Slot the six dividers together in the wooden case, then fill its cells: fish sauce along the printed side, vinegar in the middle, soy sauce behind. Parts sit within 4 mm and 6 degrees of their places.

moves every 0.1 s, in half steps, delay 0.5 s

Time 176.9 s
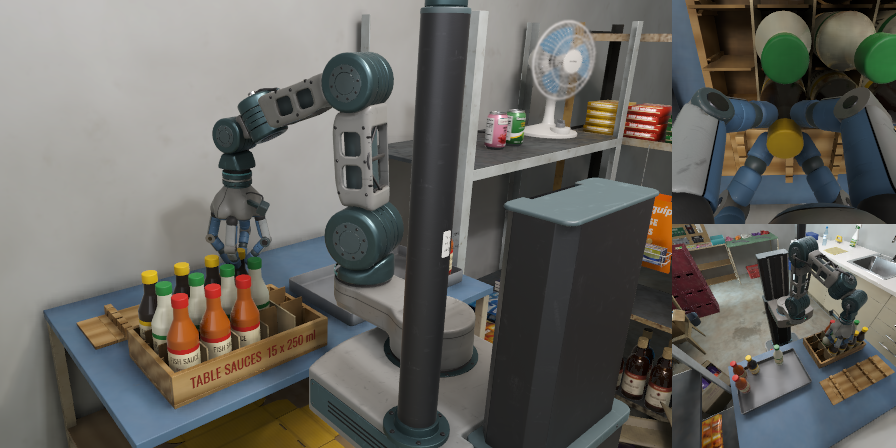C519 R450610521498600500400498508023t500479655i522500656m500521656r479500656e510517488

R501446498t500496502i504500501m500503501r496500501
R502428501t500497501i503500501m500503501r497500501
R515430506i502500501r498500501
R532444512
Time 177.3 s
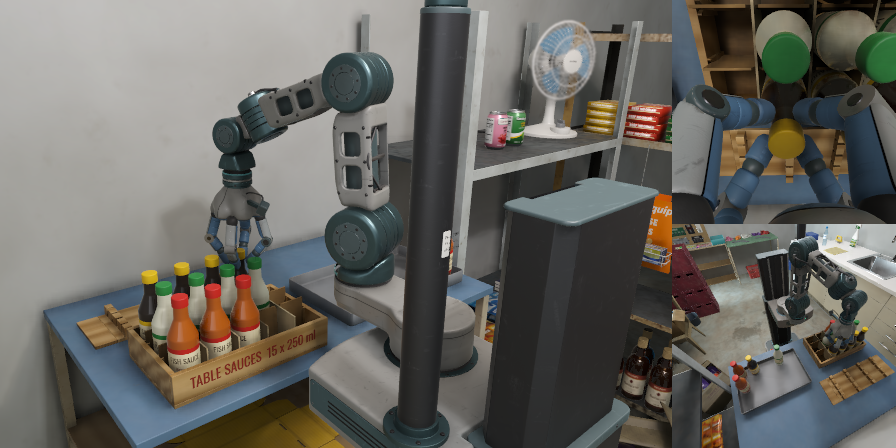C519 R450610521498600500400498508030t500476655i524500655m500525656r476500656e510517489

R556470523501500498500t500499501
R577492530
R589504538499500498500
R595506539
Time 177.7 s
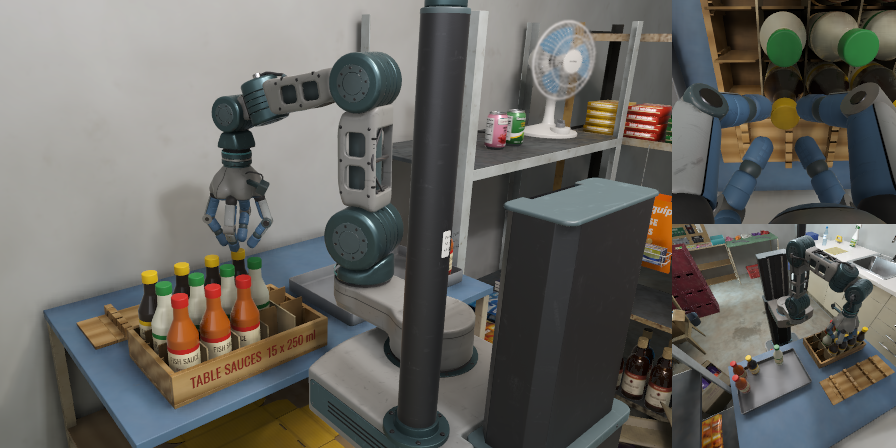C519 R451598521497600500400497508038t500472657i528500657m500528657r472500657e513516487

R597508540e554504498
R598508538501500498500
R598508538501500496500
R595506539
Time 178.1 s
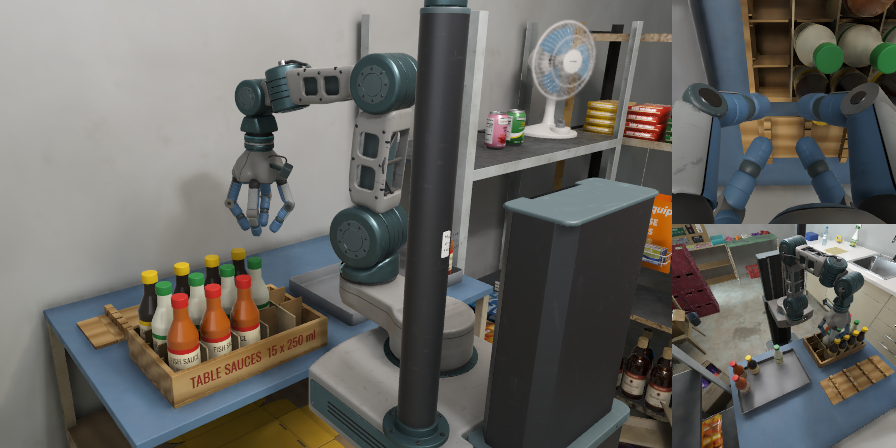C519 R464592526498600500400498508040t500471658i529500657m500529657r471500657e522517485

R595506539
R599508540
R597508540
R595506539
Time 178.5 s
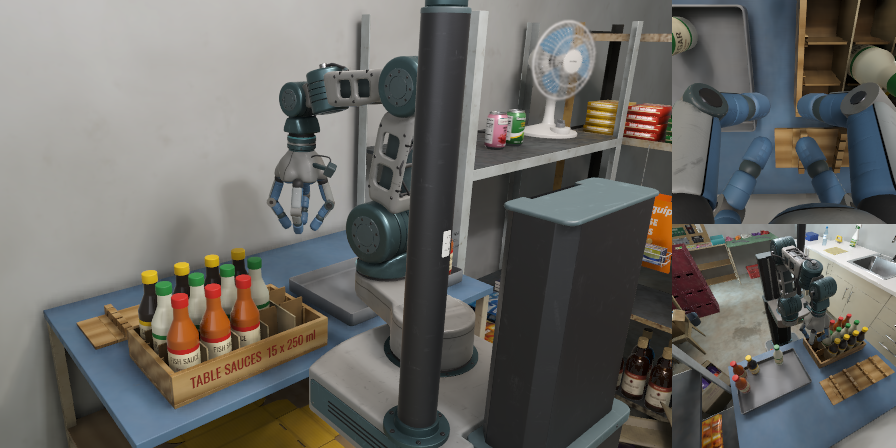C519 R485594535498600500400498508040t500470658i529500657m500529657r471500657e534518483

R590506536501500498500
R580508533
R556510523
R532510512
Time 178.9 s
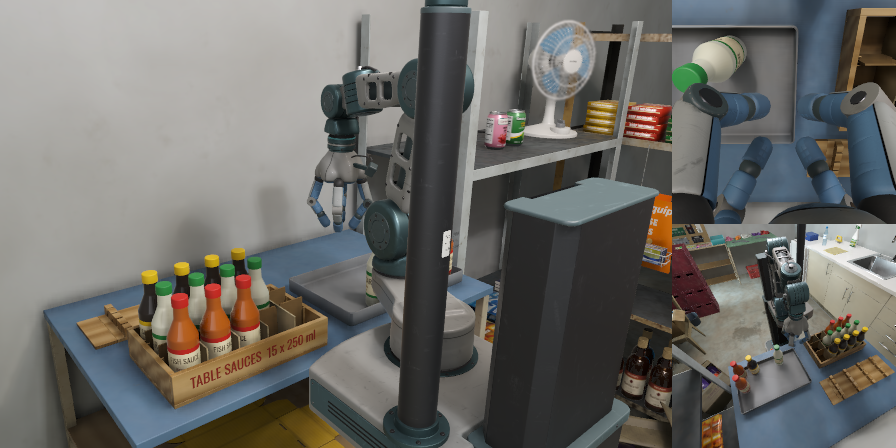C519 R506596543499600500400499508040t500470658i529500657m500529657r471500657e541518482

R513506505
hold
hold
hold
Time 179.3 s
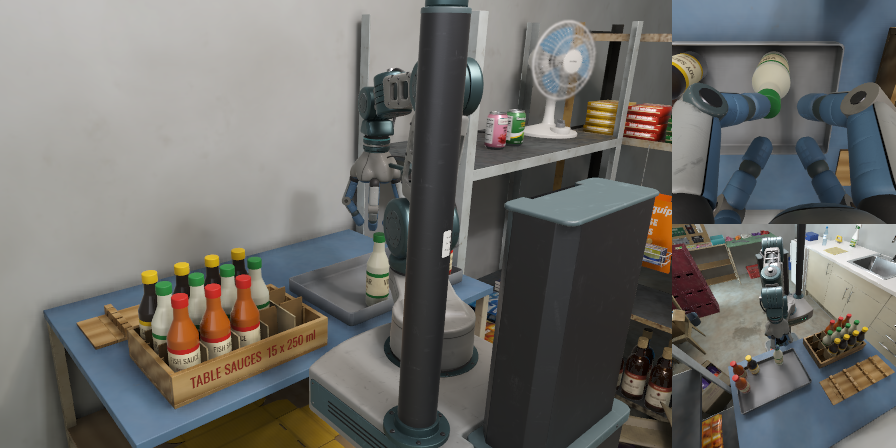C519 R524597551499600500400499508040t500470658i529500657m500529657r471500657e545518483

R498518499
R498536499
R498548499
R500550500500500500500t500507499i495500500m500494500r505500500
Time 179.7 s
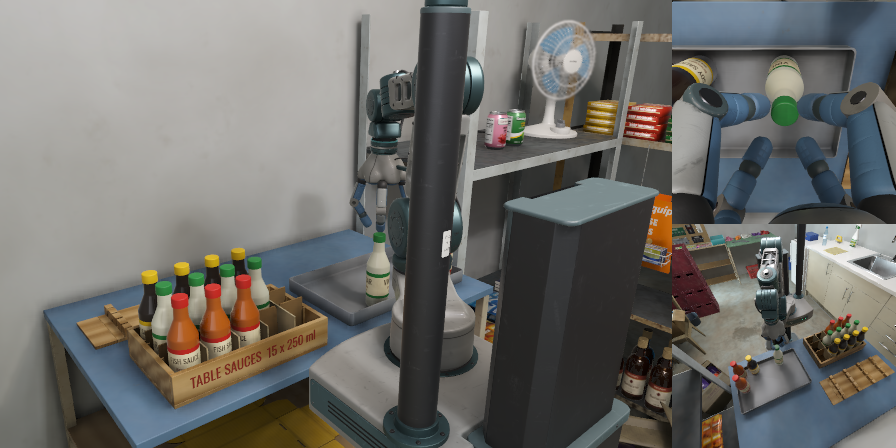C519 R527598552500600500400500508040t500470658i529500657m500529657r471500657e546518484

R500538500t500505499i496500499m500496499r504500499
R500520500t500513494i481500492m500481492r519500492
Rt500504500i496500500m500496500r504500500
Rt500497502i502500502m500502502r498500502
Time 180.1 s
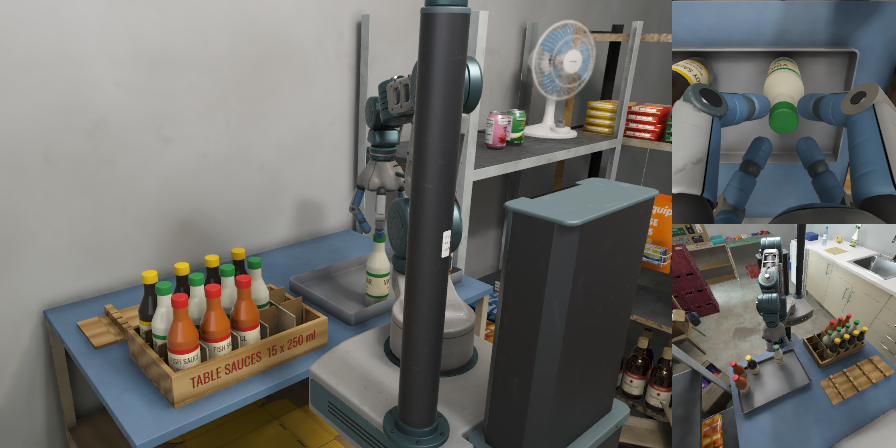C519 R526604552500600500400500508040t500470658i529500657m500529657r471500657e546517485

Rt500508497i488500494m500487494r513500494
Rt500520488i470500481m500469481r531500481
Rt500526485i463500475m500463475r537500475
R500496500
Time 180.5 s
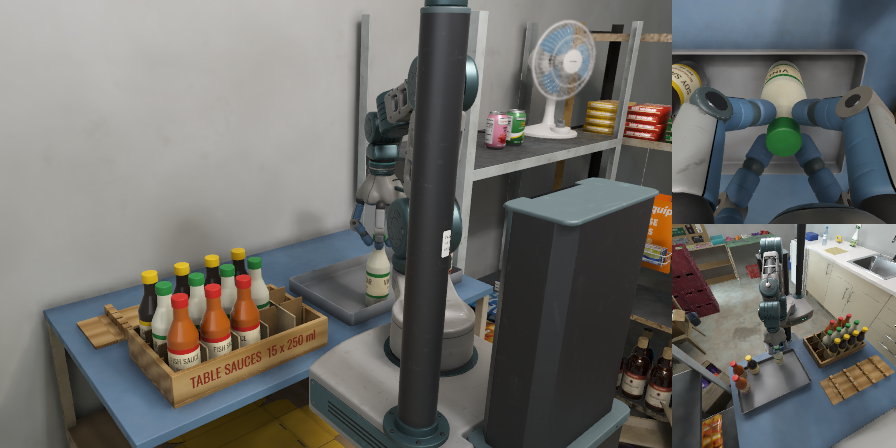C519 R526610552500600500400500508024t500478655i521500655m500521655r479500655e545517488

R500484500m500465475r535500475
R500470500t500524486i465500476r536500475
R499448498i464500475m500464474r537500474
R491426494t500526484i462500472m500462471r538500471
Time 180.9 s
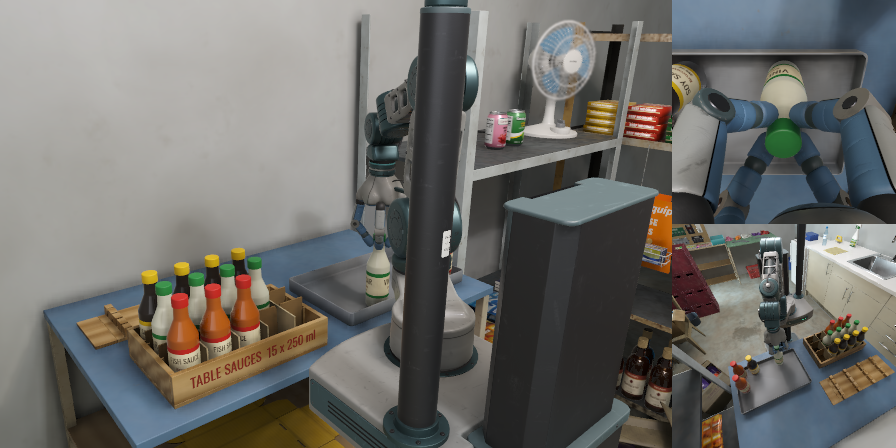C519 R526611552500600500400500508020t500480655i519500655m500519655r480500655e545517488

R474420483r539500471
R454426471
R434444460
R421458453
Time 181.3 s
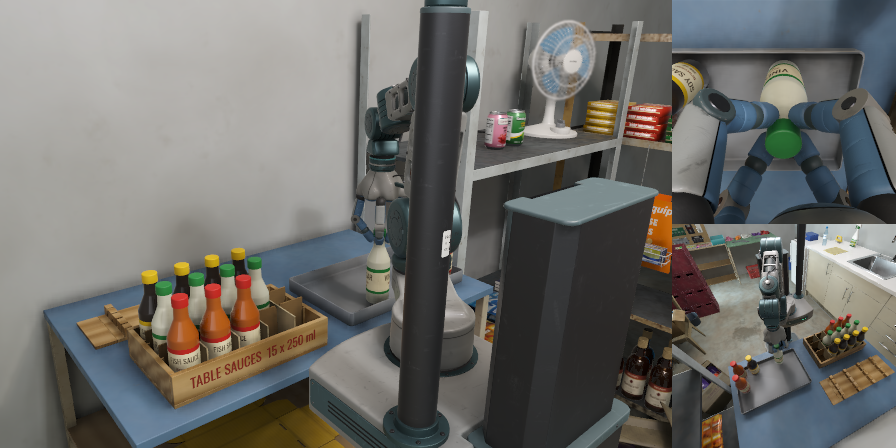C519 R526607552500600500400500508019t500481655i519500655m500519655r481500655e545517487

R414472449
R413482446
R413490446
R413494446
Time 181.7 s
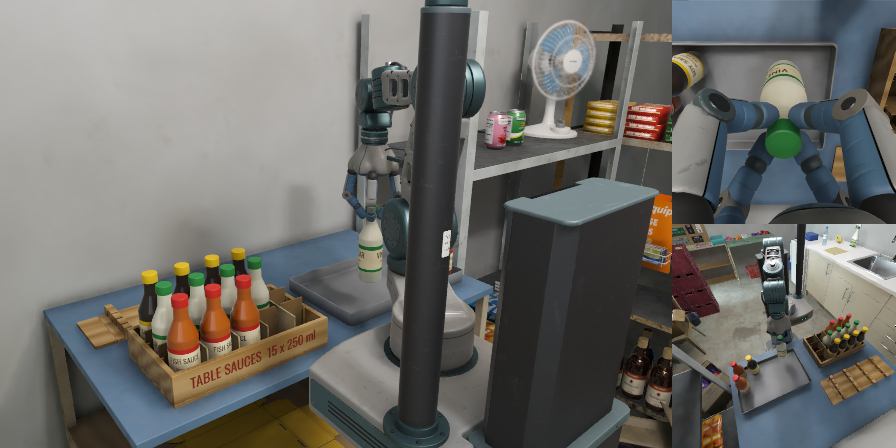C519 R519591547500600501400500508019t500481655i519500655m500519655r481500655e546518481

R411496446
R413496446
R420498450
R429498456
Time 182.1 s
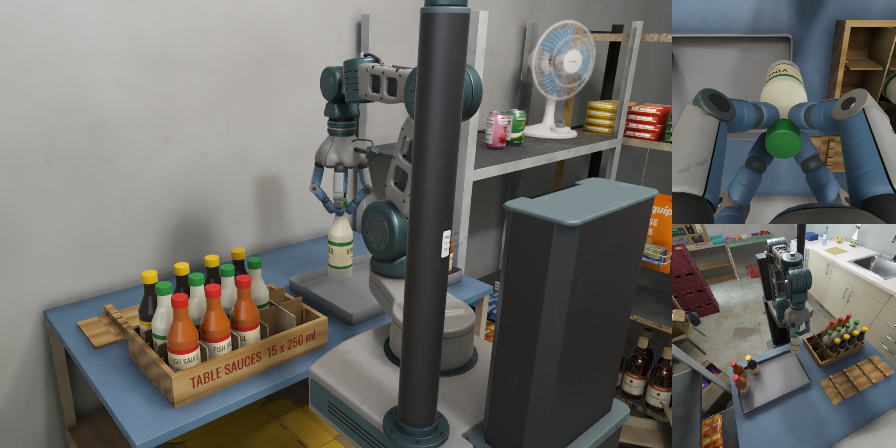C519 R501586536500600500400500508019t500481655i519500655m500519655r481500655e544520477

R448498468
R468498479
R487498493
hold
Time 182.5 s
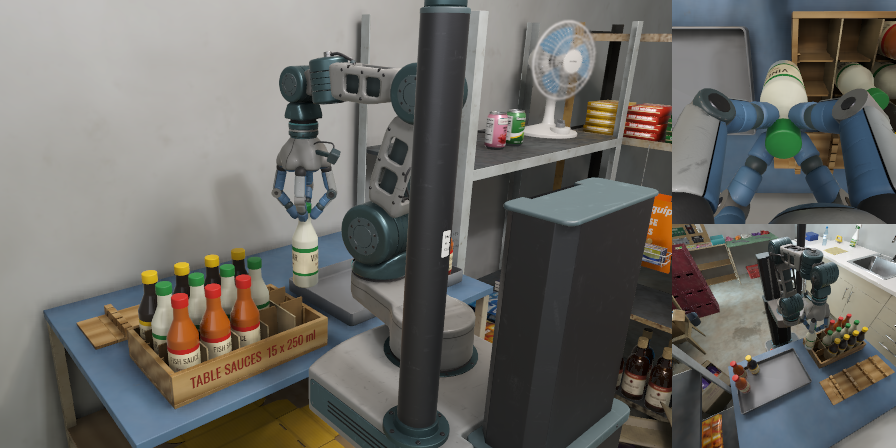C519 R483586525501600500400501508019t500481655i519500655m500519655r481500655e538520478

hold
hold
R500506500
R500516500502500501500
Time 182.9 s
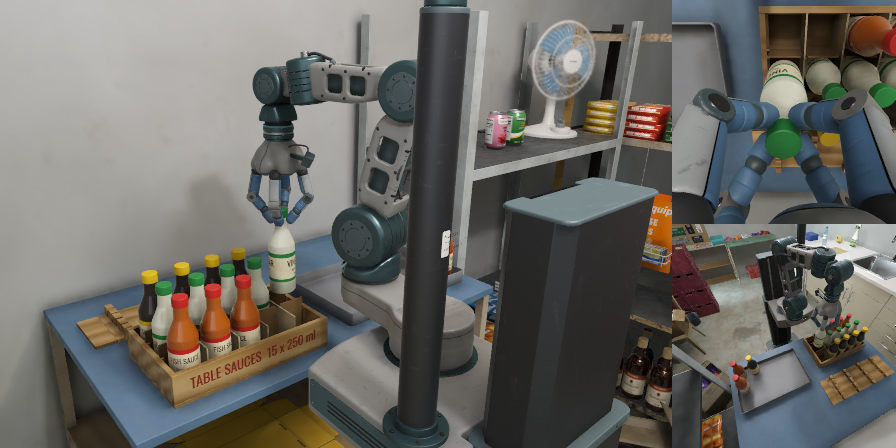C519 R473586519500600500400500508019t500481655i519500655m500519655r481500655e533519479

R502522501
R500526500
R500542500
R500556500
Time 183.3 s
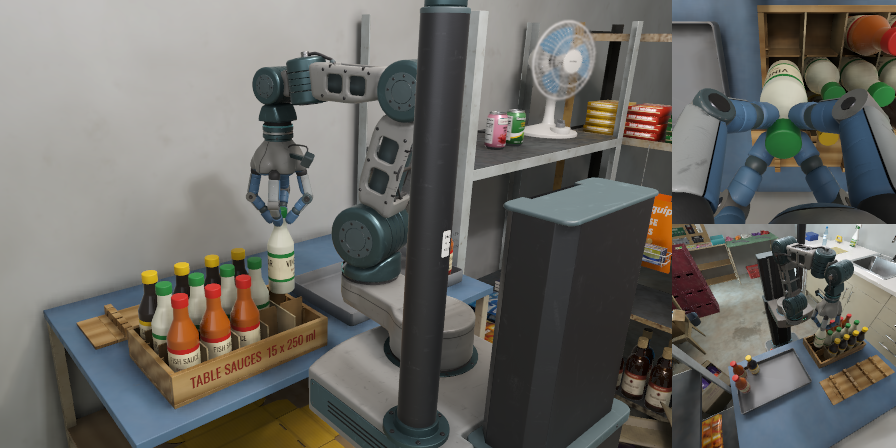C519 R473586519500600500400500508019t500481655i519500655m500519655r481500655e533519479

R501564498
R502564499
R500548500
R500532500t500519489i470500480m500470479r531500479
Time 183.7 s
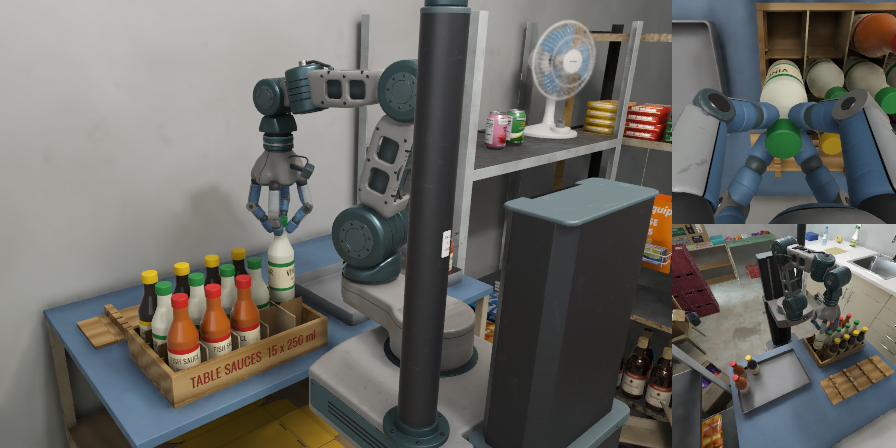C519 R473592519500600501400500508019t500481655i519500655m500518655r481500655e533519479

R500516500t500507497i489500495m500489495r511500495
R502506499t500499500i501500500m500501500r499500500
R500500500t500497500i503500500m500503500r497500500
Rt500496500i504500500m500504500r496500500
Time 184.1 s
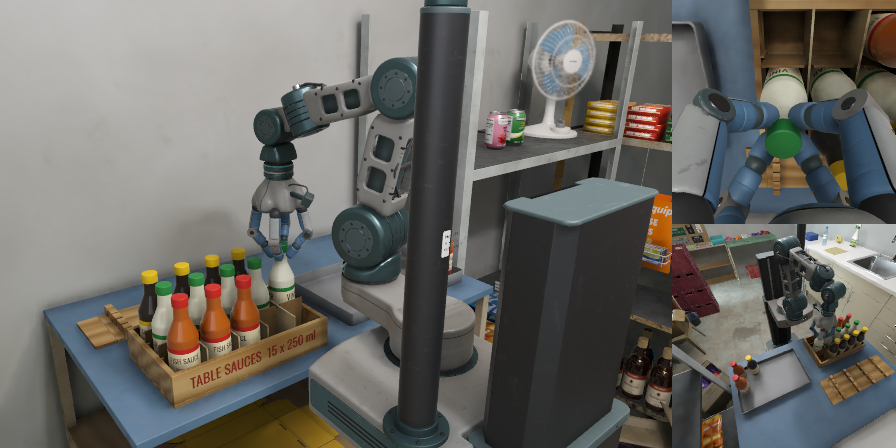C519 R473607519500600501400500508019t500481655i519500655m500518655r481500655e530518481

hold
hold
R500486500t500498500i502500500m500503500r498500500
R500468500t500497501i504500501m500504501r496500501
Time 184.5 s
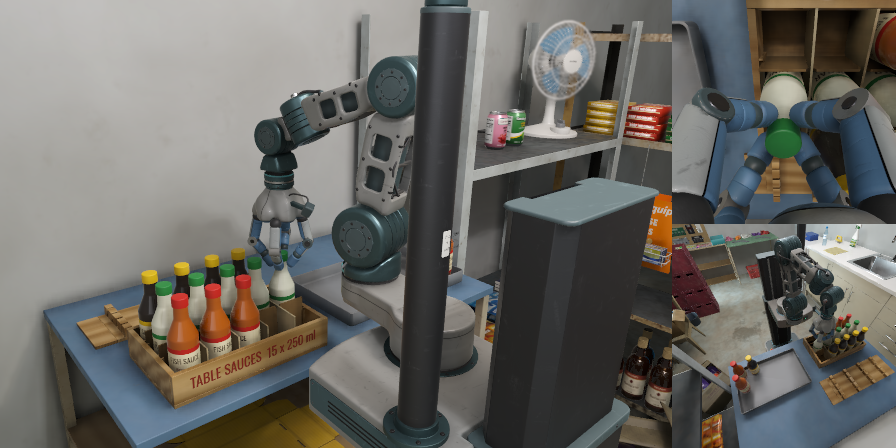C519 R473610519500600501400500508023t500479656i521500655m500520656r479500656e529518482

R502440501t500497501m500504501
R506422502t500497501i503500501m500503501r497500501
R519428513t500498501i503500501m500503501r498500501
R538448527t500498501r498500501
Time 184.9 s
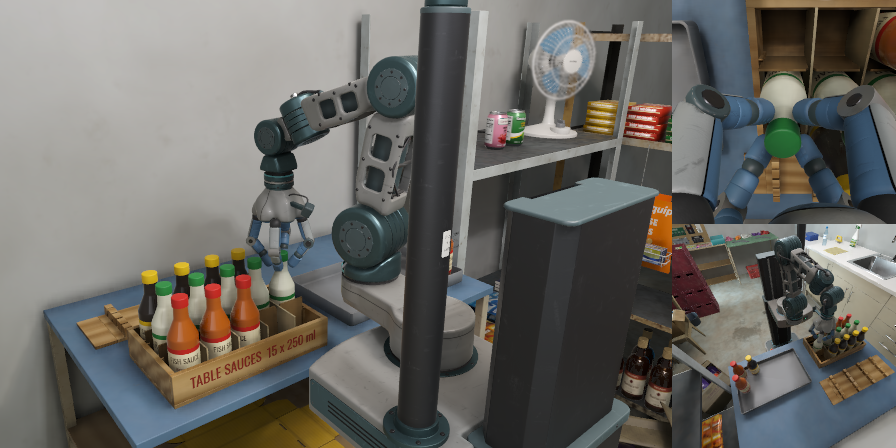C519 R473610519500600501400500508029t500476655i524500655m500524656r476500656e529518482

R563474545i502500501
R582492557
R591500563
R593500564r499500500
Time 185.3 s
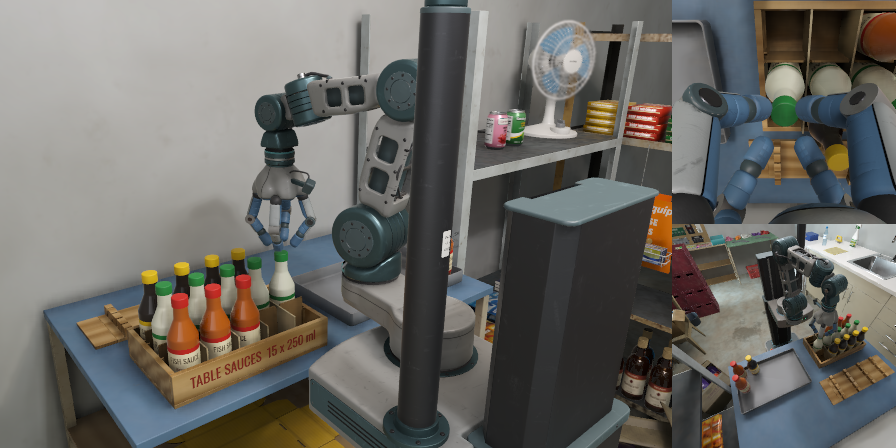C519 R473596519499600501400499508037t500472656i527500656m500527656r472500657e532519479

R593500564
R593500564
R590500565
R590500565501500498500
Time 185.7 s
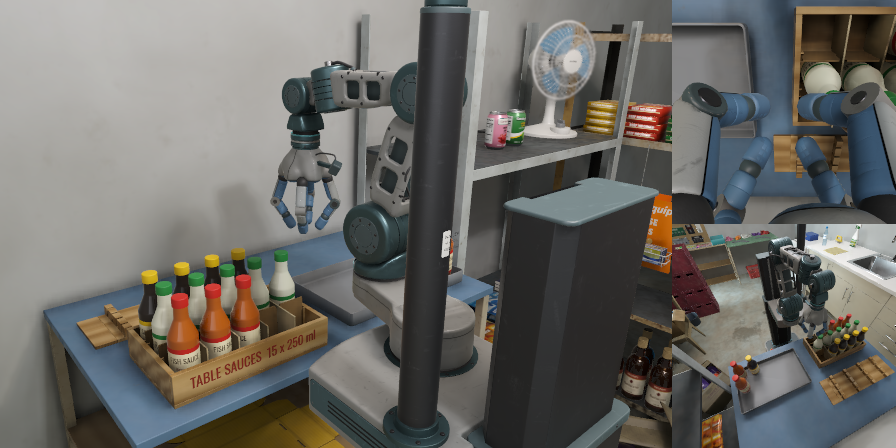C519 R488591529499600501400499508040t500471657i529500657m500529657r471500657e538520478

R592500566
R593500564
R591500563500500500500
R590500565
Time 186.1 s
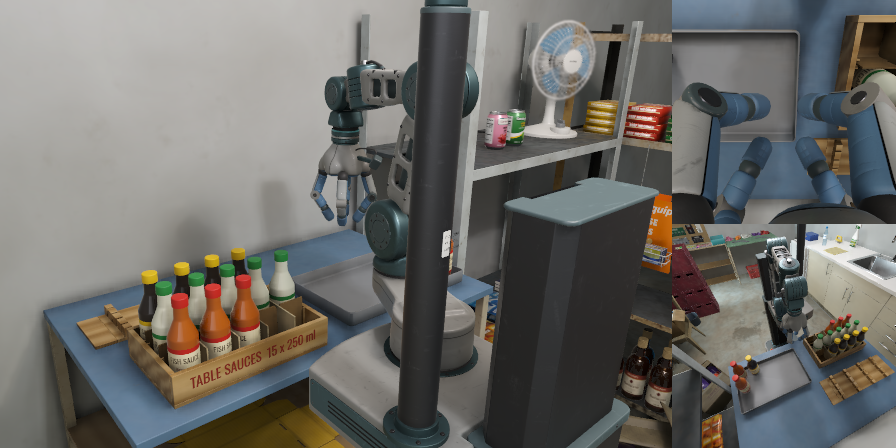C519 R508591543499600500400499508040t500471657i530500657m500529657r470500657e543519480

R592504566
R591510563
R584518559
R573524552
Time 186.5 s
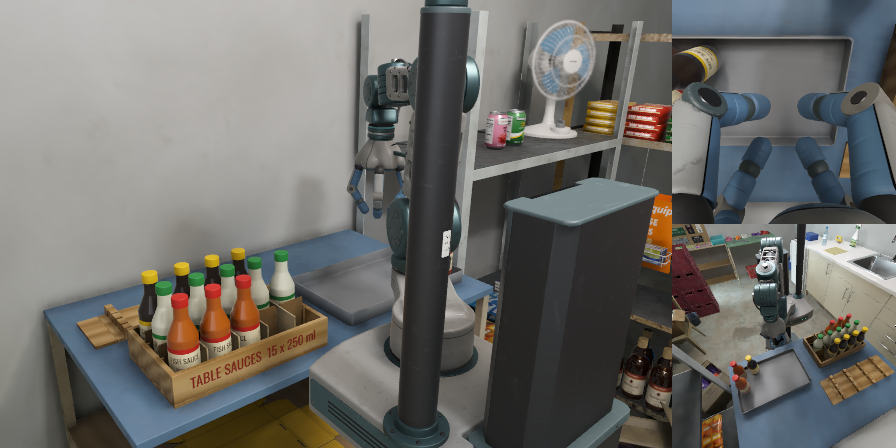C519 R528591557500600500400500508040t500471657i530500657m500529657r470500657e545517486

R549528535
R524526519
R506516508
hold
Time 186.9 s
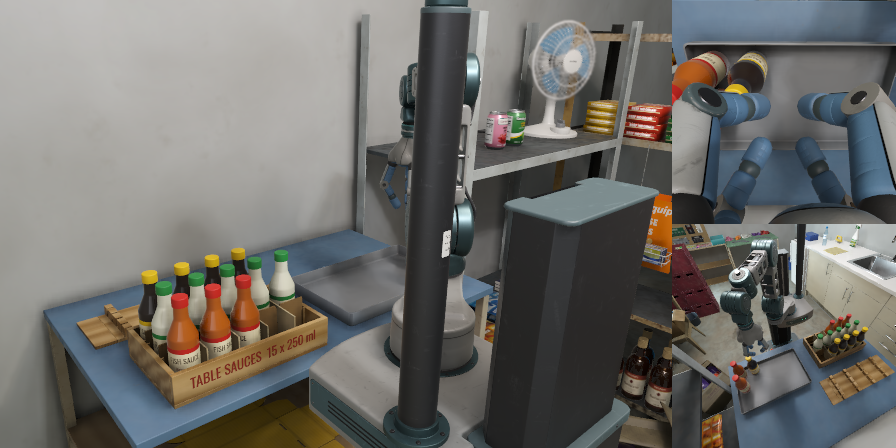C519 R547593570499600499400499508040t500471657i530500657m500529657r470500657e549516498

hold
hold
hold
R498516499
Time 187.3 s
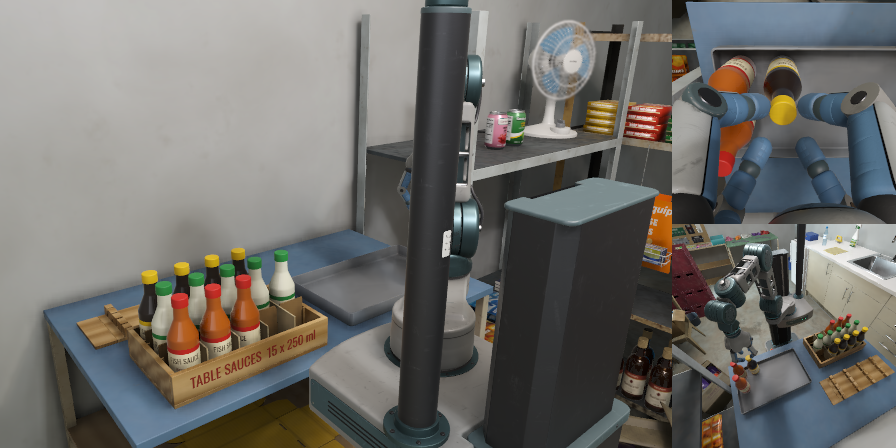C519 R556598577499600499400499508040t500471657i530500657m500529657r470500657e553517507

R498534499
R498548499
R500552500t500506500i494500500m500495500r506500500
R501538498t500512500i488500500m500489500r512500500
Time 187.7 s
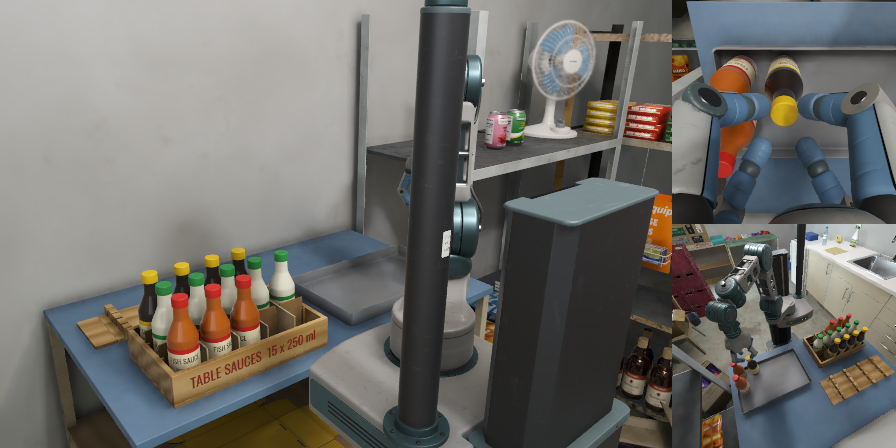C519 R556599577500600500400500508040t500471657i530500657m500529657r470500657e553517507

R500518500t500503499i495500499m500496499r505500499
R500504500t500512494i480500491m500480491r520500491
Rt500522487i467500479m500467479r533500479
Rt500529482i459500469m500459469r542500468
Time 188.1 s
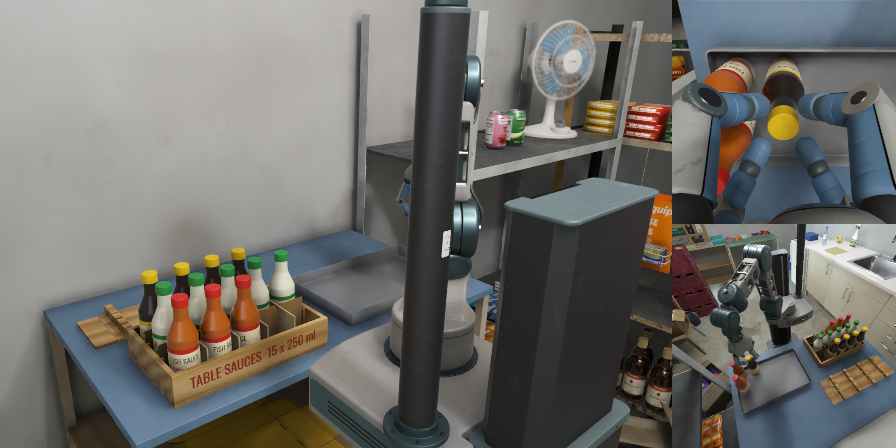C519 R556606577500600500400500508040t500471657i529500657m500529657r470500657e553518509

Rt500527483m500460470r540500469
hold
R500494500t500525484m500461471r539500470
R500484500
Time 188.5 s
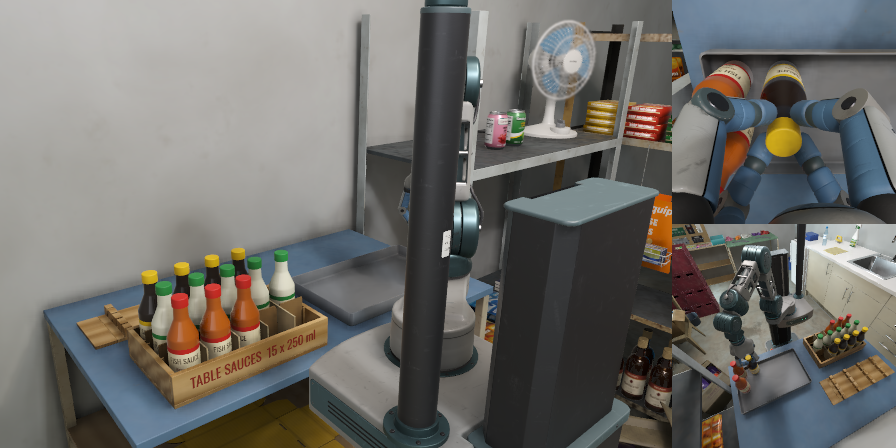C519 R556610577500600500400500508022t500479656i520500656m500520656r479500656e553518510

R498468499
R497440497
R489416493
R467412483
